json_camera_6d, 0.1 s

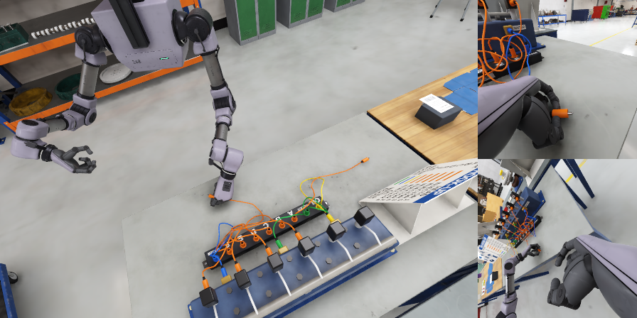R -553 -9 885, 89 -33 32, 30 94 13, 12, tips 16 27 108, 23 65 109, 5 43 74, -11 40 66, -27 38 59. L -113 176 1018, -40 49 77, 1 -84 54, 0, tips 13 -35 107, 22 -56 109, 5 -44 70, -11 -40 61, -27 -38 56. Base. Camera 893, -13 -60 -79
{"right": {"position": [-0.553, -0.009, 0.885], "rotation": [0.345, 0.014, -0.938, 0.304, 0.944, 0.126], "gripper": 0.012, "thumb": [0.016, 0.027, 0.108], "index": [0.023, 0.065, 0.109], "middle": [0.005, 0.043, 0.074], "ring": [-0.011, 0.040, 0.066], "little": [-0.027, 0.038, 0.059]}, "left": {"position": [-0.113, 0.176, 1.018], "rotation": [-0.918, -0.220, -0.331, 0.008, -0.842, 0.539], "gripper": 0.000, "thumb": [0.013, -0.035, 0.107], "index": [0.022, -0.056, 0.109], "middle": [0.005, -0.044, 0.070], "ring": [-0.011, -0.040, 0.061], "little": [-0.027, -0.038, 0.056]}, "base": [0.000, 0.000, 0.000]}

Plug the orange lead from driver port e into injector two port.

{"right": {"position": [-0.553, -0.009, 0.885], "rotation": [0.346, 0.014, -0.938, 0.306, 0.943, 0.127], "gripper": 0.012, "thumb": [0.015, 0.027, 0.108], "index": [0.023, 0.065, 0.109], "middle": [0.005, 0.043, 0.074], "ring": [-0.011, 0.040, 0.067], "little": [-0.027, 0.038, 0.060]}, "left": {"position": [-0.113, 0.176, 1.019], "rotation": [-0.917, -0.221, -0.334, 0.007, -0.843, 0.538], "gripper": 0.000, "thumb": [0.019, -0.054, 0.097], "index": [0.021, -0.039, 0.096], "middle": [0.005, -0.044, 0.067], "ring": [-0.011, -0.041, 0.059], "little": [-0.027, -0.038, 0.054]}, "base": [0.000, 0.000, 0.000]}
